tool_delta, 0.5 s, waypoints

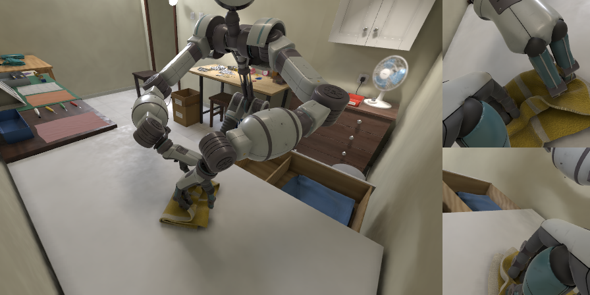R -69 544 586, 23 97 -6, 93 -24 -28, 11, tips 22 42 153, 30 72 154, 6 74 154. L -47 542 466, 22 97 -7, 94 -23 -24, 61, tips 21 -17 153, 30 -98 155, 6 -99 155. Base. Camera 736, 3 55 83, 100 -5 0

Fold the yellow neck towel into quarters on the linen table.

R501524510500500500499t500501500i500500500m500500500 L500499504499500500503t500499500i500496500m500499500 B500500500
